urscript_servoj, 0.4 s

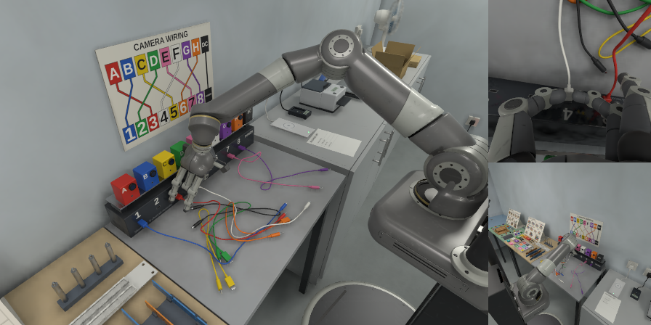R joints 0 59 50 83 -76 61 -60, 667 345 896, 21 7 -97, -35 94 -1, 9, tips 0 -18 159, 30 95 177, 0 14 161, -30 95 176. Torso joints 773. Base. Camera 1 725 1558, 59 -54 -60, -67 -75 1
servoj([-0.0016, 1.0380, 0.8719, 1.4424, -1.3303, 1.0603, -1.0506])
rq_move(240)
set_thumb([0.000, -0.018, 0.159])
set_index([0.030, 0.095, 0.177])
set_middle([0.000, 0.014, 0.161])
set_ring([-0.030, 0.095, 0.176])
set_torso([0.773])
set_base([0.000, 0.000, 0.0000])

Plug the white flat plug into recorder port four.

servoj([-0.0126, 1.0523, 0.8668, 1.4047, -1.3276, 1.0705, -1.0740])
rq_move(255)
set_thumb([0.000, 0.001, 0.146])
set_index([0.030, 0.095, 0.176])
set_middle([0.000, -0.014, 0.142])
set_base([0.000, 0.000, -0.0001])
